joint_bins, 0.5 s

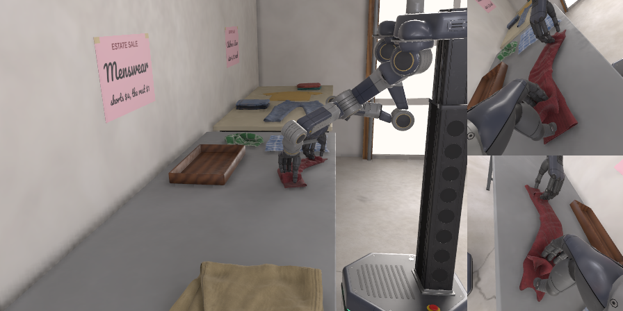R joints 5 -11 -1 109 30 -74 -54, 369 -130 787, 2 2 -100, 68 73 3, 45, tips 15 17 125, 21 77 126, 4 77 125, -13 77 122, -27 79 110. L joints -38 54 96 78 -25 -101 -127, 463 148 789, 1 -3 -100, -16 99 -3, 46, tips 15 -17 124, 21 -77 125, 3 -78 125, -13 -77 122, -28 -80 109. Torso joints 599. Base. Camera 422 1674 1357, 17 -94 -30, -99 -16 -5

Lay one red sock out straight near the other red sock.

130 128 132 145 129 110 131 121 128 128 128 128 128 128 128 128 128 128 128 128 128 128 128 125 141 118 150 116 107 131 123 128 128 128 128 128 128 128 128 128 128 128 128 128 128 128 127 128 128 128
